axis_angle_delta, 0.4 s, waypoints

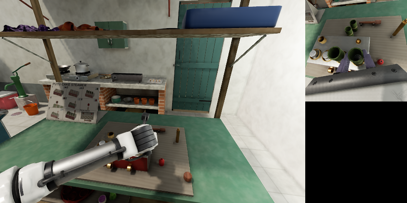R 649 230 150, 63 35 -69, 49 -87 0, 39. Base. Head 20 24. Camera 257 32 539, 86 31 -41, 34 -94 0

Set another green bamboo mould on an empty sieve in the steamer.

position: -0.1 0.0 0.2; gripper: 5.4
base: 0.0 0.0 0.0
